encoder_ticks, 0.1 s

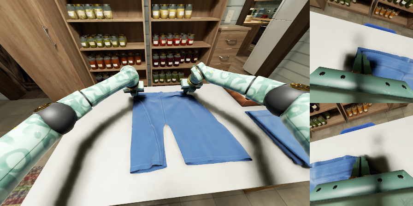R joints 98 35 -93 67 -130 69 21, 737 -267 29, 50 -1 -86, -2 -100 0, 3. L joints 89 7 -74 55 74 -85 -108, 736 58 30, 50 -2 -87, -1 -100 2, 3. Torso joints 218. Base. Head -6 43. Camera 203 -9 436, 73 -7 -68, -10 -100 0
3163,2443,995,2815,566,2831,2292,3,3066,2123,1203,2670,2887,1086,825,3,218,0,0,2048,1983,2536

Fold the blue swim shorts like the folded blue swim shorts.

3151,2440,1003,2806,554,2801,2307,1,3066,2124,1203,2670,2887,1086,825,0,218,0,0,2048,1983,2536
